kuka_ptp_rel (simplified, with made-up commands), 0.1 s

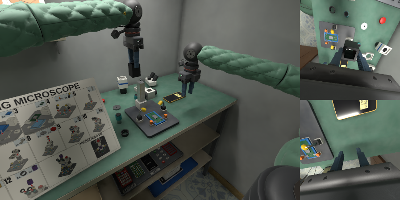R joints 91 89 -81 116 94 -99 26, 577 -602 932, -1 0 -100, 1 -100 0, 40. L joints 111 -11 -90 64 -70 95 -18, 726 -376 1090, 0 1 -100, 100 -6 0, 43. Torso joints 514. Base. Camera 135 -60 1296, 70 -48 -52, -57 -82 0

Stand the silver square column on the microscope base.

R: PTP_REL {A1 0.01, A2 -0.04, A3 0.00, A4 0.01, A5 -0.01, A6 -0.03, A7 0.05}
L: PTP_REL {A1 -0.40, A2 -0.62, A3 -0.36, A4 -0.35, A5 -0.21, A6 -0.52, A7 1.24}
L: GRIP(34.9)
